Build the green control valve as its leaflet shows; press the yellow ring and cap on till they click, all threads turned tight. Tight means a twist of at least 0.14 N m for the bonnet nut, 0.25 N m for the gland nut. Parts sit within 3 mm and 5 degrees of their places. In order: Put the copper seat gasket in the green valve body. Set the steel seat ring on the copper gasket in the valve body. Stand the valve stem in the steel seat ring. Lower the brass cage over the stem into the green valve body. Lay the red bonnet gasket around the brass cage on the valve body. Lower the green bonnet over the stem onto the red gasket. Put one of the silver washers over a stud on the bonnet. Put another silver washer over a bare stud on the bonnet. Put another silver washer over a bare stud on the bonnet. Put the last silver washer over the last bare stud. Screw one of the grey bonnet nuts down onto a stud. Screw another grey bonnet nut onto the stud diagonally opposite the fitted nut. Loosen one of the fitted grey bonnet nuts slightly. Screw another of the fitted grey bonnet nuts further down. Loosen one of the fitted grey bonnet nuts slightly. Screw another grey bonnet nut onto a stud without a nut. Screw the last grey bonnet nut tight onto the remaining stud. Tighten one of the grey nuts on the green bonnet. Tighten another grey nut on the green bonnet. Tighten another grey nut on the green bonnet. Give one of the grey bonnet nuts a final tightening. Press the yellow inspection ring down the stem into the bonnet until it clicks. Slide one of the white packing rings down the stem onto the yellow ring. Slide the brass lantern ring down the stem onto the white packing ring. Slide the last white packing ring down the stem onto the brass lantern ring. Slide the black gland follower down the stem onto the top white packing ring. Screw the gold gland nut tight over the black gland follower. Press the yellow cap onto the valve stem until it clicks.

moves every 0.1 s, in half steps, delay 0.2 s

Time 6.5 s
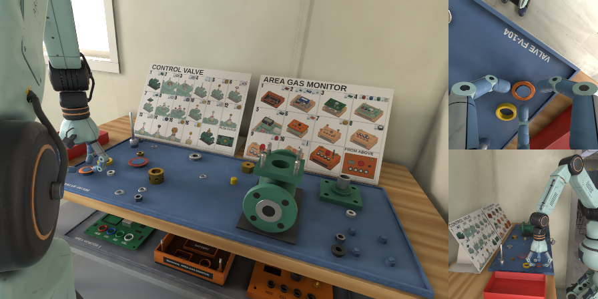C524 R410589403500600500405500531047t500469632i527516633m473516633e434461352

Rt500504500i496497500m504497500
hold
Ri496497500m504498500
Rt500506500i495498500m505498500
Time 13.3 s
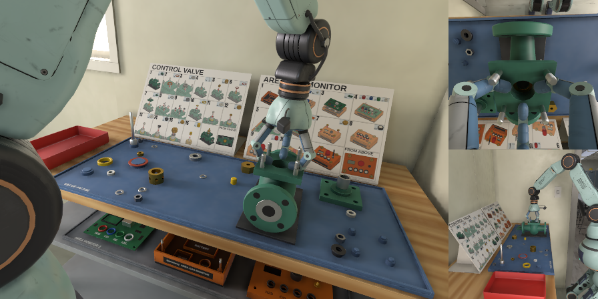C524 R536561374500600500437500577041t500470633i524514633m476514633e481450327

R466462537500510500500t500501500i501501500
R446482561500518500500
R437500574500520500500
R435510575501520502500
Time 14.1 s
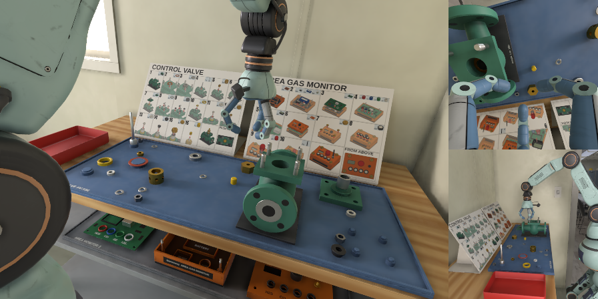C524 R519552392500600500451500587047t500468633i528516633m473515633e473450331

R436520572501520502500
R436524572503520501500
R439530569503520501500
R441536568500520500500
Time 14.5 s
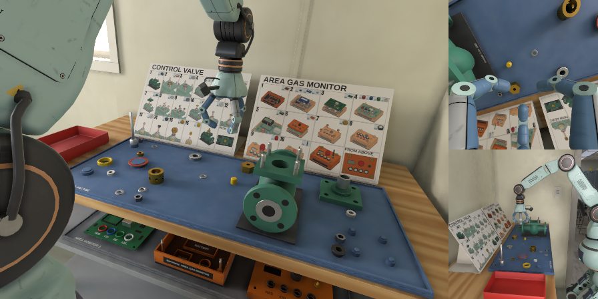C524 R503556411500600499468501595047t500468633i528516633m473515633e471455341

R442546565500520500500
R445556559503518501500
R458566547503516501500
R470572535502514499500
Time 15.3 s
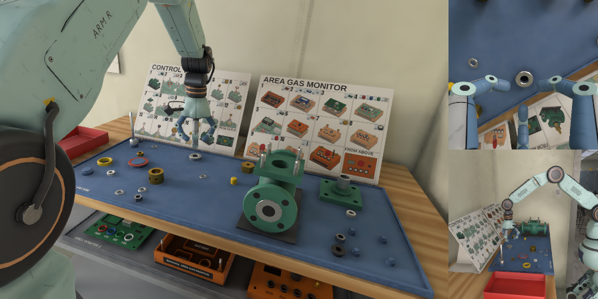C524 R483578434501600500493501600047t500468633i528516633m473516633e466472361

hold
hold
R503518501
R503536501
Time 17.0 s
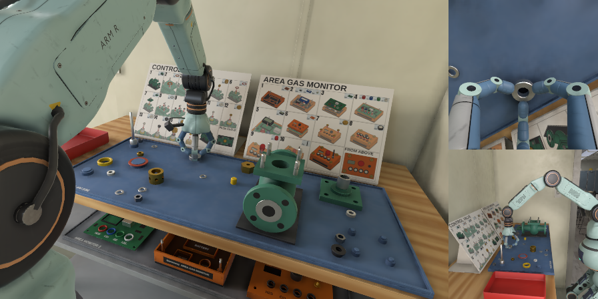C524 R483590435500600500495500600032t500475633i521512633m480512634e467477365

Rt500503497i493496495m507496495
Rt500505497i492495495m509495495
hold
Ri492496495
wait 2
R500490500
R500478500
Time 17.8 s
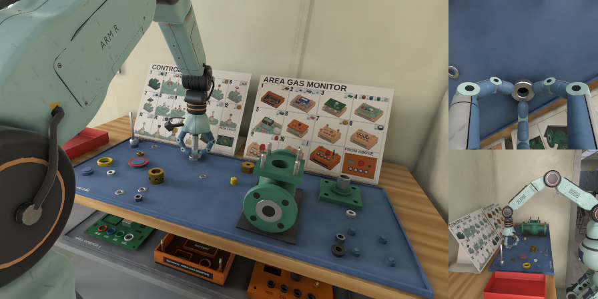C524 R483590435500600500495500600032t500475632i521512633m480511633e467477365

R502460499500498500500
R503446497500496500500
R515432485500492500500
R527424468500486500500
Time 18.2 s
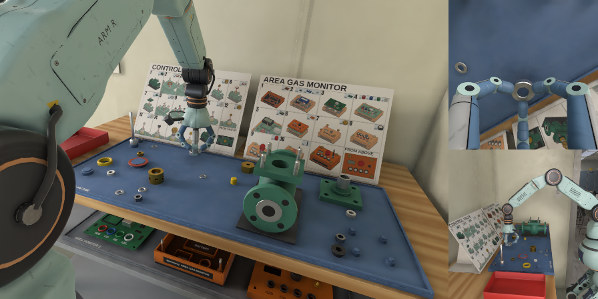C524 R483584434500600500494500600032t500475632i521512633m480511633e467475364

R539428454500484500500
R549434443500482500500
R556446438500480500500
R558452435498480501500
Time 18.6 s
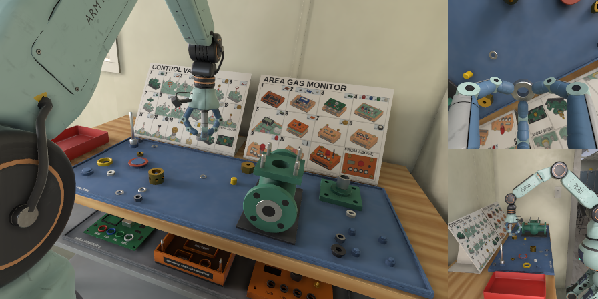C524 R490568427500600501484499599032t500475632i521512633m480511633e468465354

R561458431497480499500
R561464431499480498500
R562468428500480500500
R564468428498480501500
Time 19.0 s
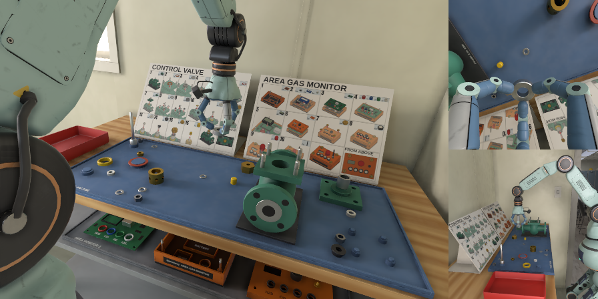C524 R503558412500600501468499595032t500475632i521512633m480511633e471456342

R564470428497480499500
R562472428499480498500
R564470428500480500500
R564472428498480501500
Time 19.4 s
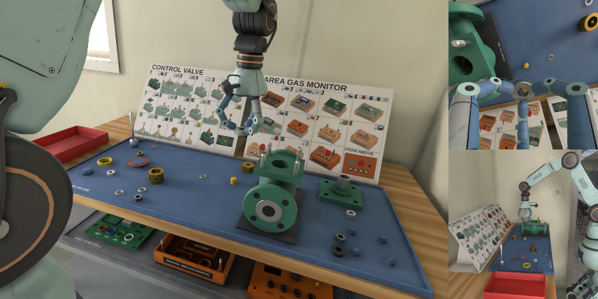C524 R517551396500600501454499589032t500475632i521512633m480511633e473450332

R562480428497480499500
R557492435499482498500
R544512452499486498500
R526528471497490499500
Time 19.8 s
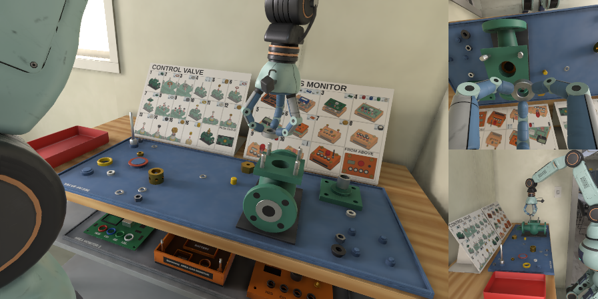C524 R531546380500600501441499581032t500475632i521512633m480511633e475447324

R512522488
hold
hold
hold
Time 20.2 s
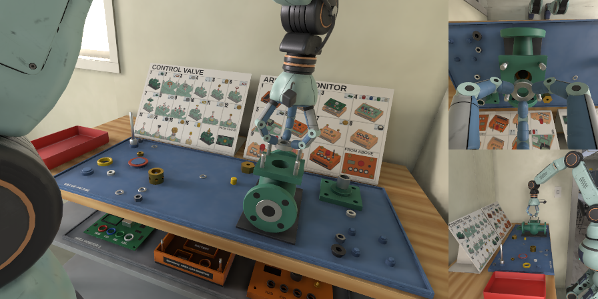C524 R536550374500600500436500577032t500475632i521512633m480511633e477448324

R500500500
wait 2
R500522500
R500542500
R500546500
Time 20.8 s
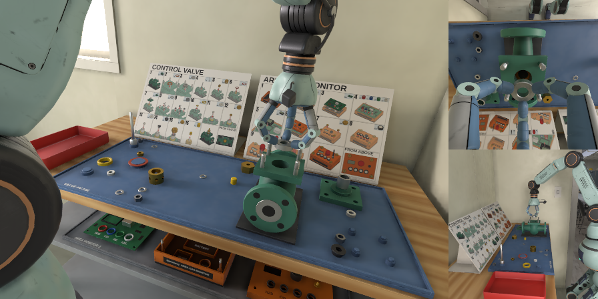C524 R536550374500600500436500577032t500475632i521512633m480511633e477448324

R500538500
R500528500
R498520501
R500510500
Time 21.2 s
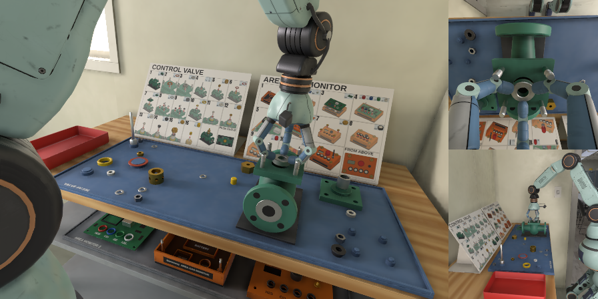C524 R536559374500600500436500577032t500475632i521512633m480511633e480450326

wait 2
R500500500t500504498i494497497m507497496
Rt500501499i498499499m502499499
Rt500499500i501501500m499501500
Rt500496500i503502500m497502500
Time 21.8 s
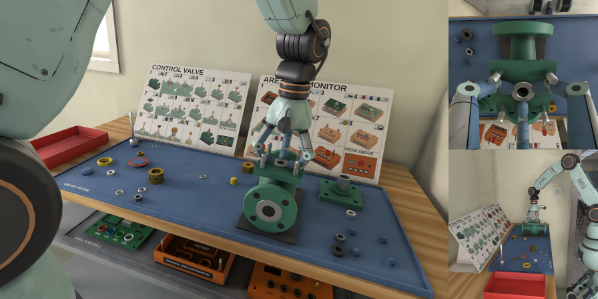C524 R536562374500600500436500577032t500475632i521512633m480511633e481451327

hold
Rt500498500i503502500m496502500
hold
Rm499501500
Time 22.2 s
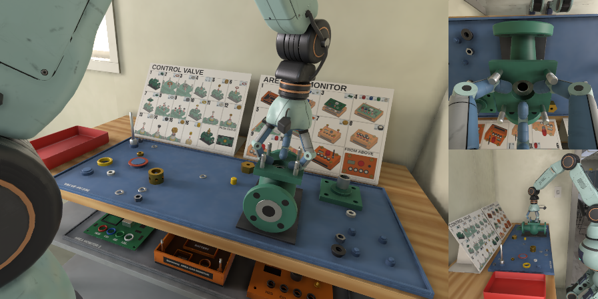C524 R536562374500600500436500577038t500471632i523513633m477513633e481451327

hold
hold
R500486500
R498470501t500506501i495497500m505497500
R490454507
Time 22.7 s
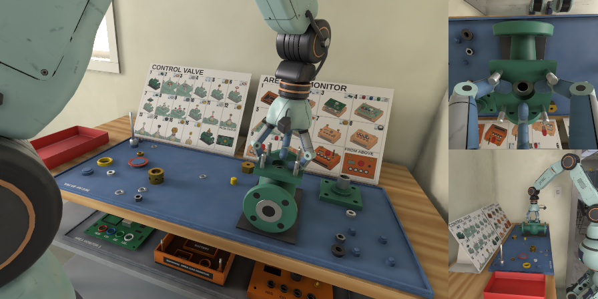C524 R536562374500600500436500577041t500471632i525514633m476514633e481451327

R477448517t500505500
R450458535t500500499i498499499m502499499
R427476552t500502498i495498497m505497497
R417488559t500499500i498499499m502499499
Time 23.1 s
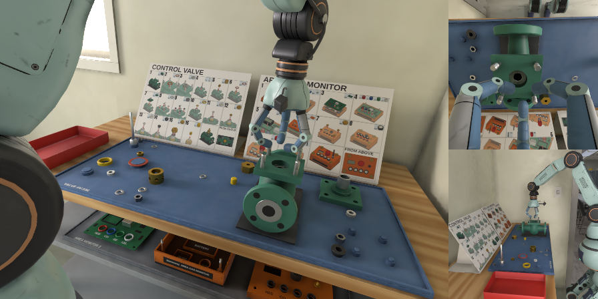C524 R532552377500600500436500577030t500477633i520511633m480511633e477448325

R416494562t500501499i496498498m504498498
R417496559t500500501i502501501m498501501
R415498560t500501501
R416500562
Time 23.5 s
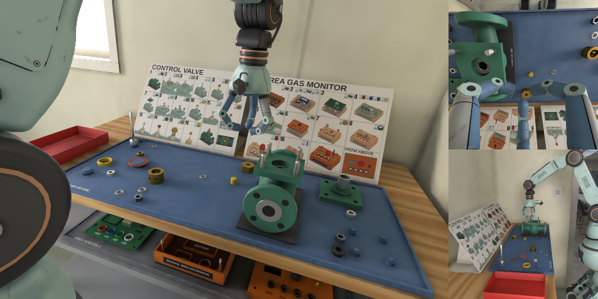C524 R514549390501600499436501577024t500477631i517510631m484509631e471447326

R418502561
R417502559i500500501
R415504560
R416502562
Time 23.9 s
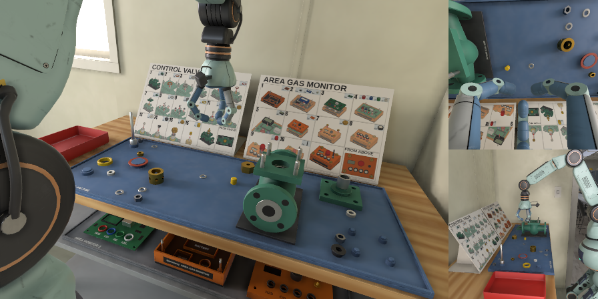C524 R495549403501600500436501577028t500478633i519511632m481511632e466448331

R415502560
R415502560
R415504560
R415504560
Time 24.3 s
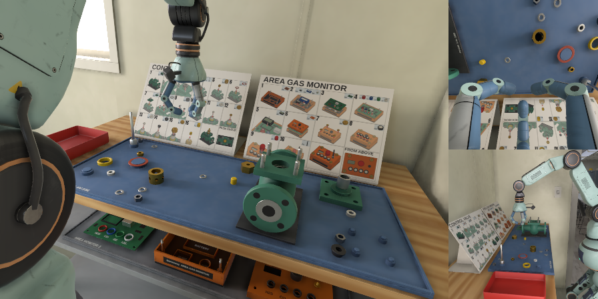C524 R476549417501600499436501577028t500478633i519511633m481511632e462451338

R416502562
R416502562503502501500
R416504562
R415506560
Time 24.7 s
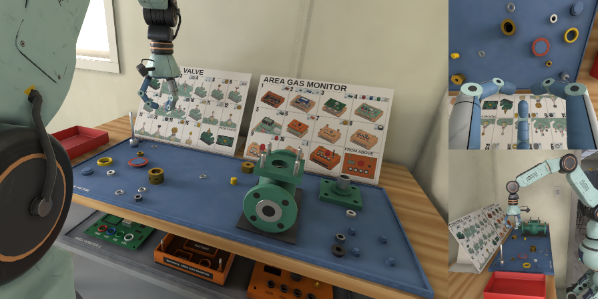C524 R457550430500600500436500577028t500478633i519511633m481511632e456457347

R415506560500500500500
R419508558
R426510555
R443514543
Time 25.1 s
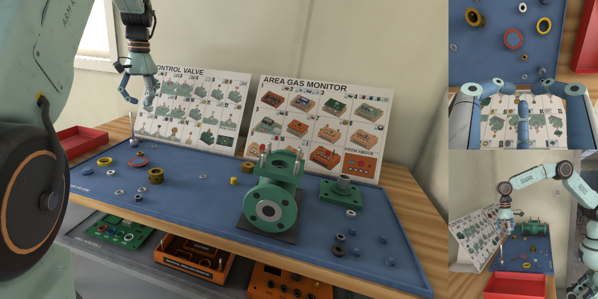C524 R439551443501600500437501578028t500478633i519511633m481511632e448466358

R460514529
R480508513
R493502503
hold
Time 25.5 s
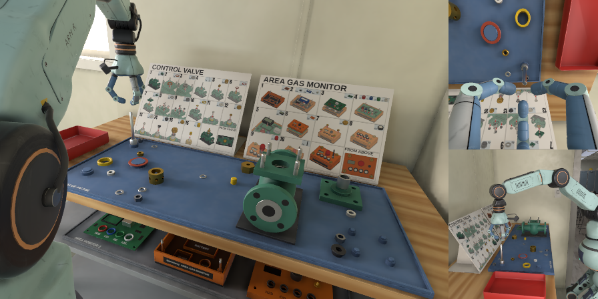C524 R427554452501600500437501578028t500478633i519511633m481511632e441477367

hold
R503518501
R503540501
R503558501
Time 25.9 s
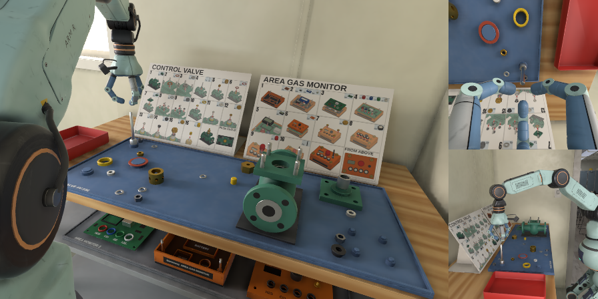C524 R427554452500600500437500578028t500478633i519511633m481511632e441478367

R501568502
R500568500
R500562500
R500544500
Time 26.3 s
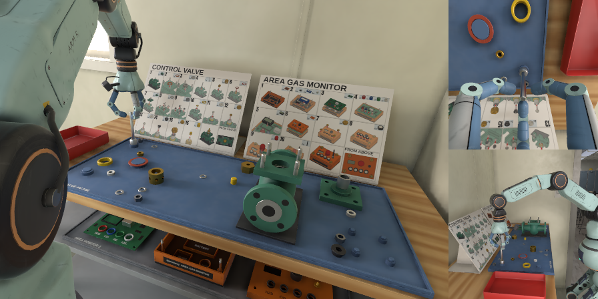C524 R427567452500600500437500578028t500478633i519511633m481511632e441481369

R499534498
R500524500
R500520500
hold
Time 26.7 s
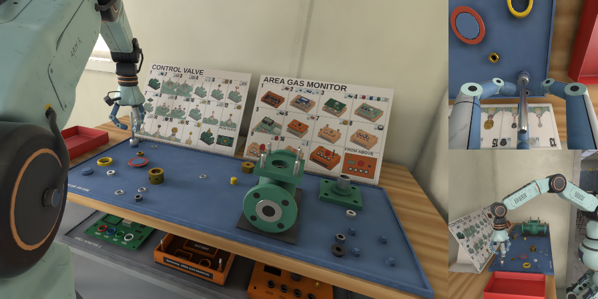C524 R427577452500600500437500578028t500478633i519511633m481511632e440484371

hold
R500500500
Rt500505500i495497500m504498501
hold
Rt500505500i495497500m504498500
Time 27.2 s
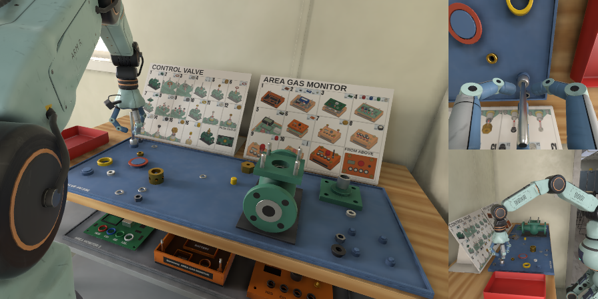C524 R427579452500600500437500578028t500478633i519511633m481511632e440485372

Rt500504500i495497500m505497500
Rt500504500i495497500m505497500
Rt500504500i495497500m505497500
Rt500504500i495497500m505497500
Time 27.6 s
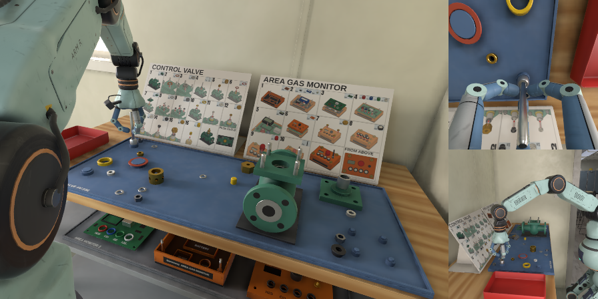C524 R427579452500600500437500578016t500484633i513508633m486508633e440485372

Rt500505500i497498500m505497500
Rt500501499i497498498m502499498
Rt500504496i493496494m506497494
Rt500505495i491495492m508495492
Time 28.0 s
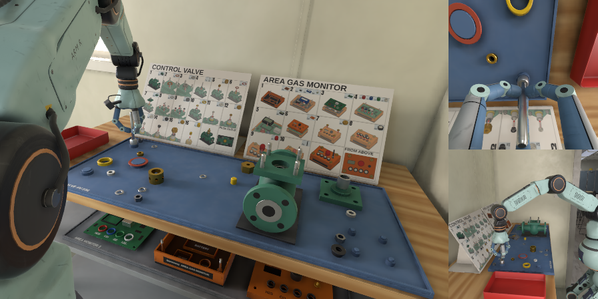C524 R427579452500600500437500578006t500488634i509506634m490505634e440485372

Rm507496494
Ri493495494
hold
hold
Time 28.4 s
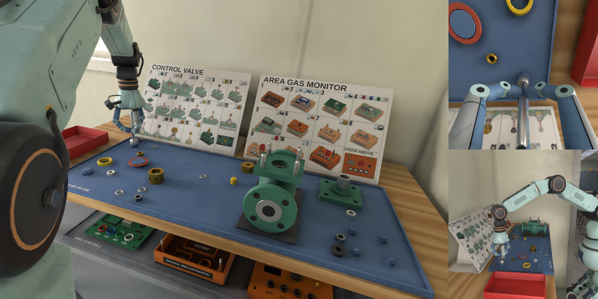C524 R427579452500600500437500578005t500489632i508505632m491505632e440485372

R500488500
R502474499
R508458494
R520448487
